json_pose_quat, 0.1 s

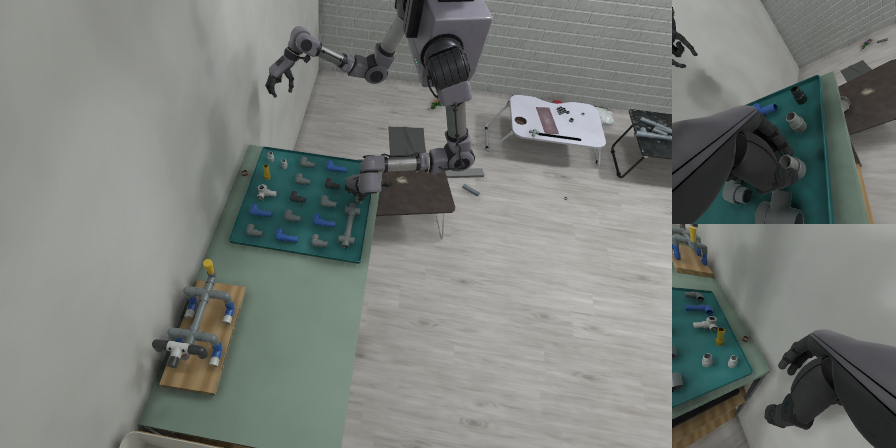R 530 -220 236, -3 15 -99, 95 32 2, 53, tips 15 13 125, 24 81 126, 5 81 125, -11 40 66, -27 38 59. L 253 191 43, 0 0 -100, -25 97 0, 15, tips 15 -29 125, 22 -60 126, 5 -59 126, -11 -40 66, -27 -37 60. Base. Camera 497 1283 1428, -8 -57 -82, -99 10 3
{"right": {"position": [0.530, -0.220, 0.236], "rotation": [0.057, -0.580, -0.811, -0.052], "gripper": 0.053, "thumb": [0.015, 0.013, 0.125], "index": [0.024, 0.081, 0.126], "middle": [0.005, 0.081, 0.125], "ring": [-0.011, 0.040, 0.066], "little": [-0.027, 0.038, 0.059]}, "left": {"position": [0.253, 0.191, 0.043], "rotation": [0.001, -0.127, 0.992, 0.001], "gripper": 0.015, "thumb": [0.015, -0.029, 0.125], "index": [0.022, -0.060, 0.126], "middle": [0.005, -0.059, 0.126], "ring": [-0.011, -0.040, 0.066], "little": [-0.027, -0.037, 0.060]}, "base": [0.000, 0.000, 0.000]}

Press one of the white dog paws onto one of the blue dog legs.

{"right": {"position": [0.533, -0.189, 0.229], "rotation": [0.100, -0.563, -0.812, -0.116], "gripper": 0.055, "thumb": [0.015, 0.012, 0.125]}, "left": {"position": [0.253, 0.191, 0.054], "gripper": 0.000, "thumb": [0.016, -0.039, 0.122], "index": [0.022, -0.056, 0.124], "middle": [0.005, -0.056, 0.124], "ring": [-0.011, -0.040, 0.065], "little": [-0.027, -0.037, 0.059]}}
